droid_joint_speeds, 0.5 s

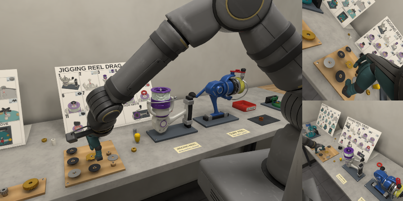R joints -70 37 0 97 -56 36 97, 300 451 61, 0 -1 -100, 95 30 0, 25, tips 13 13 91, 13 65 91, 5 37 63. Torso joints 528. Base. Camera -198 400 390, 92 -22 -33, -23 -97 -1

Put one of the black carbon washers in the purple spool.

[0.00, 0.04, -0.02, 0.03, -0.10, -0.14, -0.03, 0.69, 0.000, 0.000, 0.000, 0.000, 0.000, 0.000, 0.000, 0.000, 0.000, 0.000, 0.000, 0.000, 0.000]
